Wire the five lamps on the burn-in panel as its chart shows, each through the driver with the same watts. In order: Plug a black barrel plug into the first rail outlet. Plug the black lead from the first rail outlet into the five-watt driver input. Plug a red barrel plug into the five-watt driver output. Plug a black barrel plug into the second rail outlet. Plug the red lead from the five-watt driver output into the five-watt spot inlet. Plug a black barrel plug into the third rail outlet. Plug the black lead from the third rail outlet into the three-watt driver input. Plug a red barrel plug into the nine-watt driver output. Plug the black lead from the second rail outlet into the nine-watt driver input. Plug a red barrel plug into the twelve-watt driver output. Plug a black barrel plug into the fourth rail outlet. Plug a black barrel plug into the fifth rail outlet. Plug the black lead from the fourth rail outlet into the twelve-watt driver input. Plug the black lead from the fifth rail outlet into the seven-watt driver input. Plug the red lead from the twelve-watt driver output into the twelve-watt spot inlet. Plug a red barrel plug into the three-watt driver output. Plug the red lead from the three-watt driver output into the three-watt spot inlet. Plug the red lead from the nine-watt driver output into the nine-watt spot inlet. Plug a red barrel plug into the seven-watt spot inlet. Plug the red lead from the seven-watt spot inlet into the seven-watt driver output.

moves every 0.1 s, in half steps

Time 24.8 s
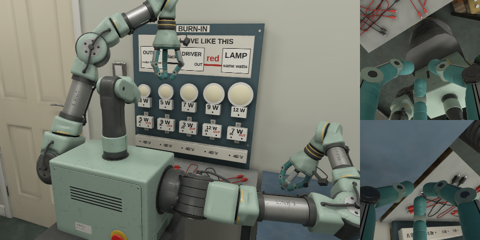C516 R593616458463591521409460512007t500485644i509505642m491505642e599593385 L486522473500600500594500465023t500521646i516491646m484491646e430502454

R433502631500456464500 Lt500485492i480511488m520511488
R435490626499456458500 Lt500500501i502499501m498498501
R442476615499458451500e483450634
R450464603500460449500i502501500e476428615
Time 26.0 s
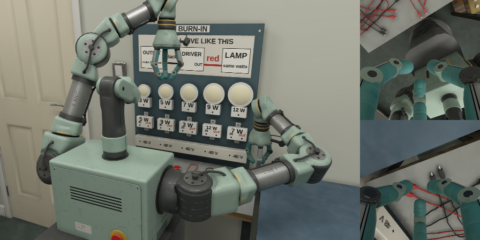C516 R580610491505599511405508471024t500480647i517510647m483510647e594578422 L486522473500600500594500465023t500520647i517491646m483490646e431502453

hold
hold
R495494498 L492498496
hold
R495494498 L492498496
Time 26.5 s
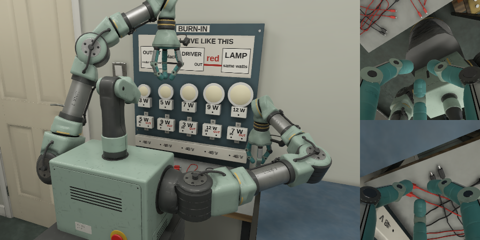C516 R580609491505599511405508471024t500480647i517510647m483510647e594577422 L486522473500600500594500465023t500520647i517491646m483490646e430502453

hold
hold
hold
L485518512500498500500
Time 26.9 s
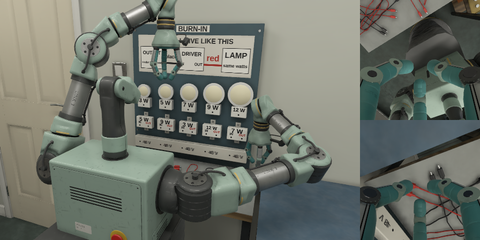C516 R579609491505599511405508471024t500480647i517510647m483510647e594577422 L486522473500600500594500465023t500520647i517491646m483490646e430502453

L473538525501496502500
L463560539503490501500
L456570548504482501500
L453580553505472502500
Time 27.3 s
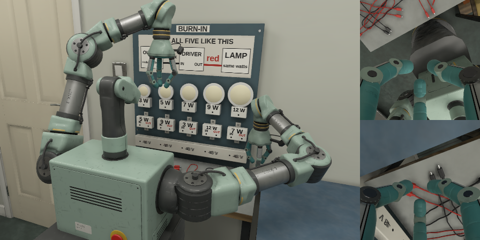C516 R579609491505599511405508471024t500480647i517510647m483510647e594577422 L480531479499600501596502471023t500520647i517491646m483490646e421503463

L448588557508460505500
L446594562511450507500
L443598565514442508500
L442600568517436506500
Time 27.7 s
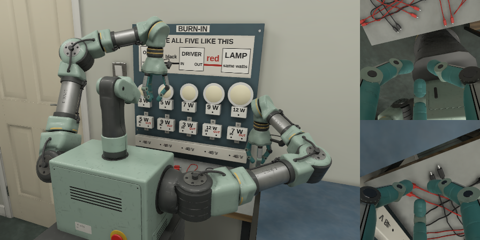C516 R579609491505599511404508471024t500480647i517510647m483510647e594577422 L472546490494600506600506498023t500520647i517491646m483490646e410507474

L442600568520430508500
L443600565522426507500
L445598565523424504500
L445596565525424504500
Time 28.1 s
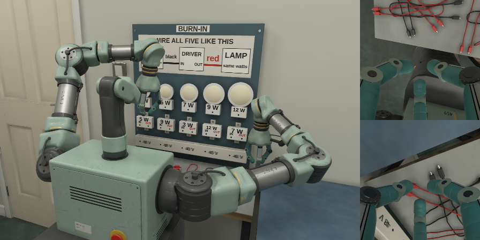C516 R579609491505599511404508471024t500480647i517510647m483510647e594577422 L465560499487598512594508532023t500520647i517491646m483490646e403512482

L445594565528424501500
L446592562530424500500
L447592560532422499500
L447592560533422497500
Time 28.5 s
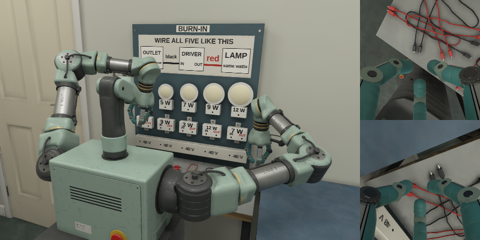C516 R579609491505599511405508471024t500480647i517510647m483510647e594577422 L455577511479595521569499572023t500520647i517491646m483490646e398517488

L447592560535424496500
L448590562536424493500
L448592562538426493500
L449592563540426492500
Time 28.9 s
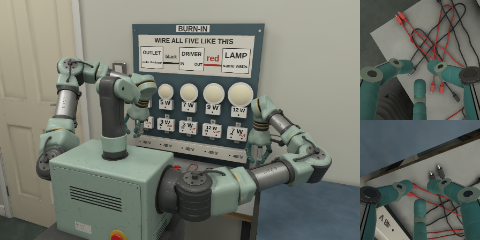C516 R579609491505599511404508471024t500480647i517510647m483510647e594577422 L447592522471591529534481592023t500520647i517491646m483490646e396523494

L449594565541426489500
L450596573543426489500e504554547
L454598578544428486500
L458598590546430485500
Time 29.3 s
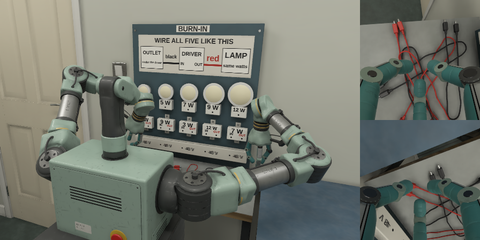C516 R579609491505599511404508471024t500480647i517510647m483510647e594577422 L440607534463586536495459591023t500520647i517491646m483490646e396531502

L465596598547434483500
L475592607545438484500
L485586612543444484500
L496574612539452486500
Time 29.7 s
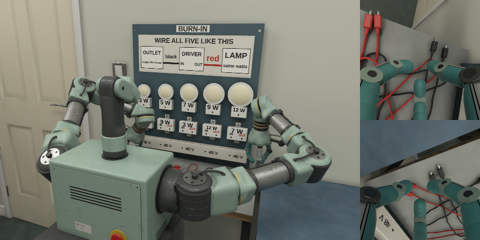C516 R579609491505599511405508471024t500480647i517510647m483510647e594577422 L436620549457580542466443575023t500520647i517491646m483490646e399543510

L505562607534460488500
L510548592526470490500
L511536577520478491500
L508522550
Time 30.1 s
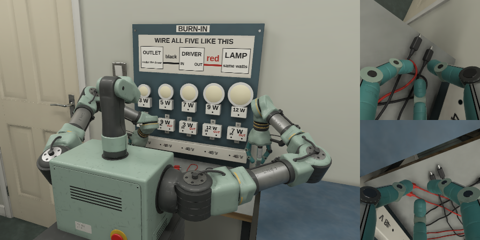C516 R579609491505599511405508471024t500480647i517510647m483510647e594577422 L438630566453576545448435555023t500520647i517491646m483490646e405553515

L503510526
L501502508504498499500
hold
hold
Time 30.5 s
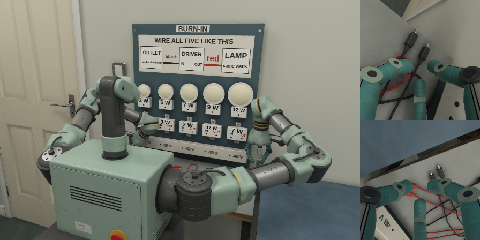C516 R579609491505599511405508471024t500480647i517510647m483510647e594577422 L438631568453575546447434553023t500520647i517491646m483490646e407556516

L497498499
hold
hold
L499496498
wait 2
L485506516500498500500
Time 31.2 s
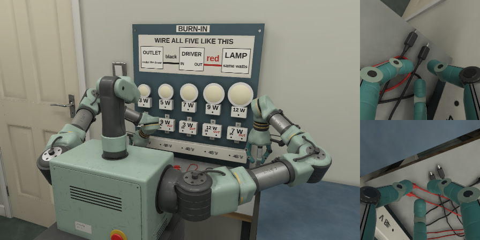C516 R579609491505599511404508471024t500480647i517510647m483510647e594577422 L438631568453575546447434553023t500520647i517491646m483490646e407556516

L469514532500496500500
L458524543
L459528540499496498500
L468528529
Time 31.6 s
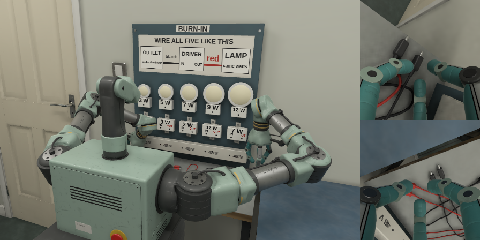C516 R579609491505599511405508471024t500480647i517510647m483510647e594577422 L433634574452575545446434552023t500520647i517491646m483490646e405559517

L478526516
L488518507
L494510502t500495499i497502500m503502500
L497506499t500494499i496502500m504502500
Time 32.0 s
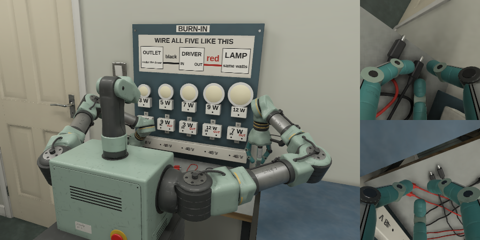C516 R579609491505599511405508471024t500480647i517510647m483510647e594577422 L431638576452576545445435552019t500517646i515492646m484491647e403562518

L497506499t500495500m504503500
Lt500496500m502501500
L497502499t500497498i494502497m506503497
L497502499t500491495i486507492m514507492
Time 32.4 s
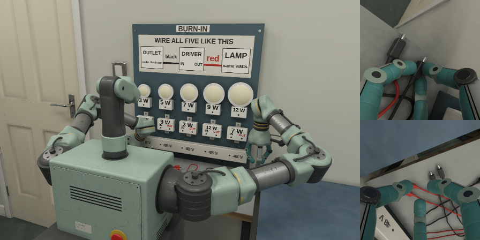C516 R579609491505599511404508471024t500480647i517510647m483510647e594577422 L431638576452576545445435552012t500512646i513494646m486493646e403562518

Lt500486491i478511485m522511485
Lt500486491i477511484m523511484
Lt500488493m522509486
Lt500490494i477509485
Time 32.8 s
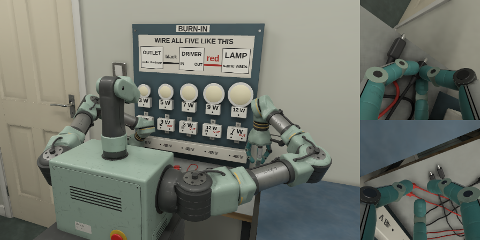C516 R579609491505599511405508471024t500480647i517510647m483510647e594577422 L431638576452576545445435552005t500507642i512497645m488497644e403563518

hold
L497500499500500500500t500491495i477508485
hold
L498494494
L495486487
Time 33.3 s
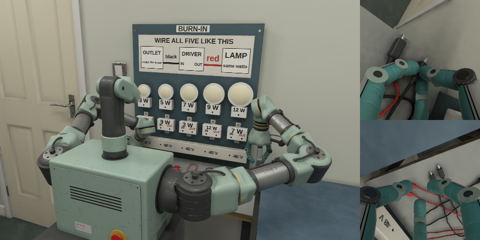C516 R579609491505599511404508471024t500480647i517510647m483510647e594577422 L431638576452575545445434552005t500507642i512497645m488497644e404563518

L492476479499502498500
L490470472499504498500i476508484m522507486
L487462464499512498500t500492496
L483454453499524496500i475507484
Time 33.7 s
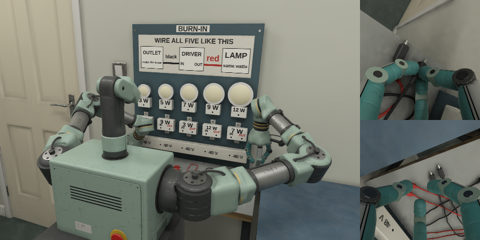C516 R579609491505599511405508471024t500480647i517510647m483510647e594577422 L430636573453576545445435553004t500506642i512497645m489496644e400559517

L479446444499538496500
L478440434498554494500t500493496
L483440425501566496500
L490444419502576495500m523507486e378462446
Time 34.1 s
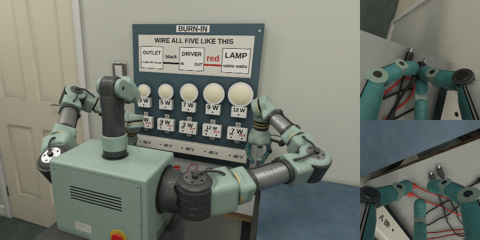C516 R579609491505599511404508471024t500480647i517510647m483510647e594577422 L428626563468577555459436566004t500506642i512497645m489496644e385551511

L508458423508582497500
L531476433512584498500i474507483
L550492467517584500500
L560500514522582503500e446554498
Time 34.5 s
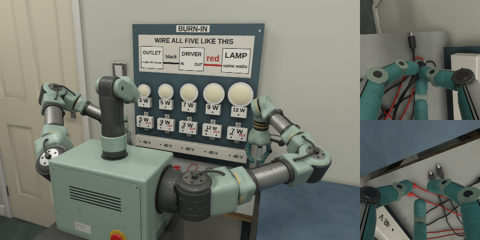C516 R579609491505599511404508471024t500480647i517510647m483510647e594577422 L432621553497574567491433573004t500506642i512496645m489496644e370549505

L556504554523576504500e451566505
L546502575522564503500i474506483m523507485e457580509
L533500578520548501500t500494497e472568510
L523498568
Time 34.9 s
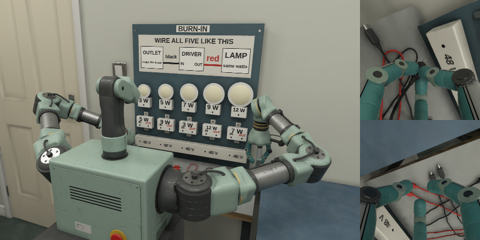C516 R579609491505599511405508471024t500480647i517510647m483510647e594577422 L441622563522566572518425563004t500506642i512496645m489496644e363559506

L515498552508514499500i473507483
hold
L505496513i473506482m524507485
L501496502500500500500t500495497
